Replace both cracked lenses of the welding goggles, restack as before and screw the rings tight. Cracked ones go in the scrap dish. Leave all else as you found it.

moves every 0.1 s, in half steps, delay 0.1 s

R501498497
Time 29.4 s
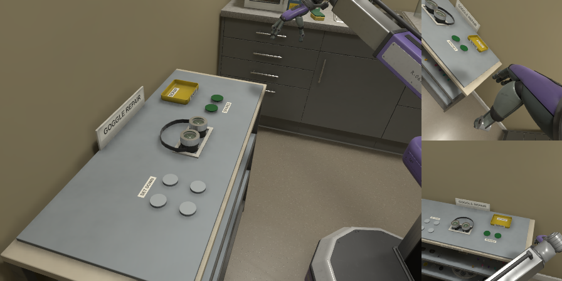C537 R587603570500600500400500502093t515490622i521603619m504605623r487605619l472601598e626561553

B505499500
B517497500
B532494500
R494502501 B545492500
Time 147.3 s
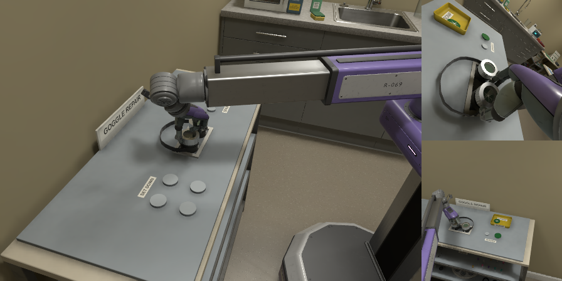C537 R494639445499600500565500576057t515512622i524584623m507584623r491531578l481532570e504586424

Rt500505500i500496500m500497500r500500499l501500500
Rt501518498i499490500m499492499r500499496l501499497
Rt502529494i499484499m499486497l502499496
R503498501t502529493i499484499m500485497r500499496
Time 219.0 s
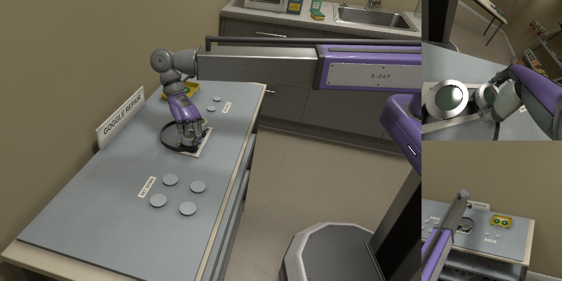C537 R495640445500600500561499421056t515510622i524581623m506581623r491532578l482532570e499587461

Rt502528494i499487499r500499496l502499496
Rt502529493i499485499m499481496r500499496l502500496
Rm499481495r500499496l501500496
Rr500499496l501499496
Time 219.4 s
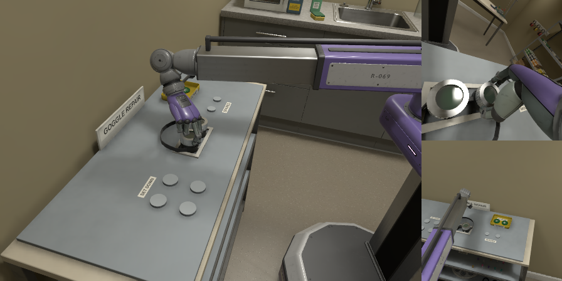C537 R495640445500600500561500421052t515513622i524580623m506581623r492530574l483531565e499587461

Rm500482495r500499496l501499496
Rr500499496l501500496
Rr500499496
Rr500499496
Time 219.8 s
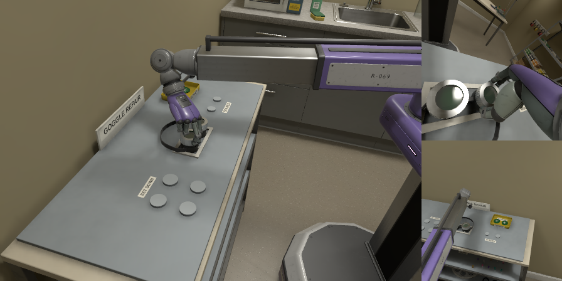C537 R495640445500600500561500421052t515513622i524580623m506580623r492529569l484530559e499587461

Rr500500496l500501498
R503498501500504500500
R503498501500520500500
R503498501500542500500t503530492r500500497
R503498501500572500500
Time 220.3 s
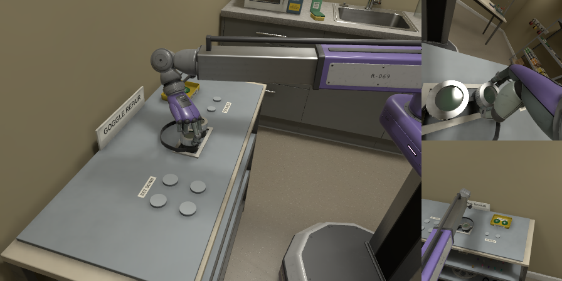C537 R495640445500600500558500419052t515513622i524580623m506580623r492529565l483531556e500587462

R503498501500596500500
R503498501500612500500
R503498501498618501500
R503498501499622503500
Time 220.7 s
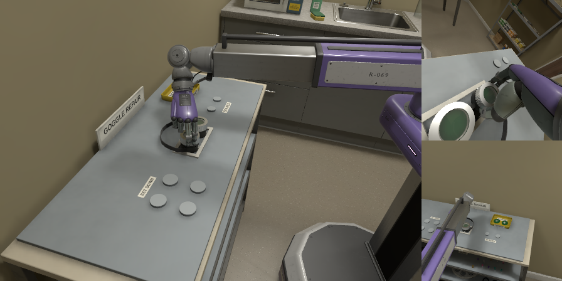C537 R494640445501600501507501400052t516513622i524580623m506580623r492529564l483531556e513587467

R504498500499624503500
R504498500501626502500
R504498500501624502500
R503498501501622502500
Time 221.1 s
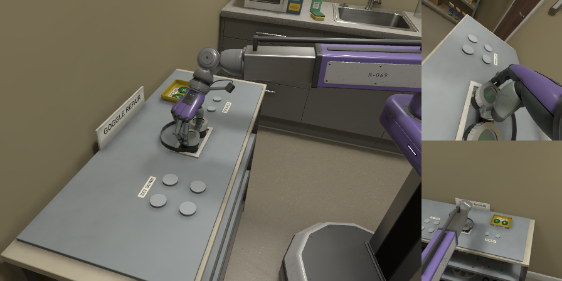C537 R495640445501600500433501425052t516513622i524580623m506580623r492529564l483531556e534587463

R503498501501622502500
R503498501501624502500
R504498498503624501500
R504498498503624501500
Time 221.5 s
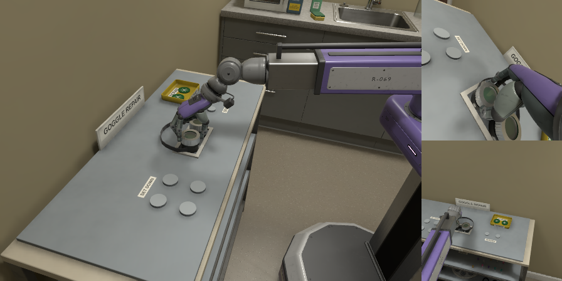C537 R495640445501600499400501495052t516514622i524581623m506581623r492529564l483531556e547587448

R502498499503624501500
R503498501503624501500
R503498501503624501500
R503498501504620498500
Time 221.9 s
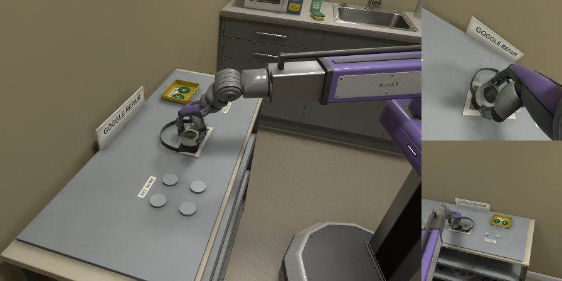C537 R495640445500600498427501568052t516514622i524581623m506581623r492529564l483531556e543587431

R502498499504612498500
R502498499501594497500t501528492i498485498
R503498501502570499500
R503498501501540497500
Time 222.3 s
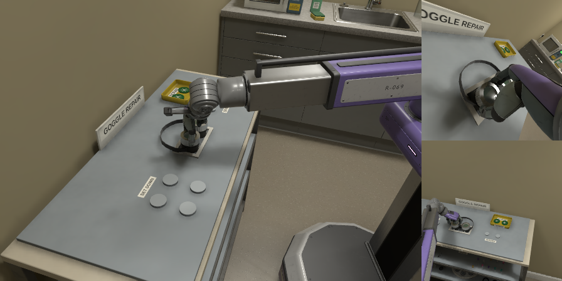C537 R495640445499600500490500599052t516514622i524581623m506581623r492529564l483531556e527587421

hold
hold
Rt502527493i498486499m500482496
hold
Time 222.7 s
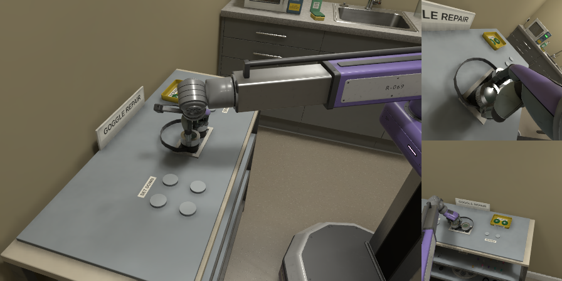C537 R495640445500600500507500600052t515514622i524581623m506581623r492529564l483531556e522587420

Rt502526493i498487499m500483496
Rt502525494
R503498501500512500500
R503498501500528500500
R501498502500554500500
R501498502500578500500
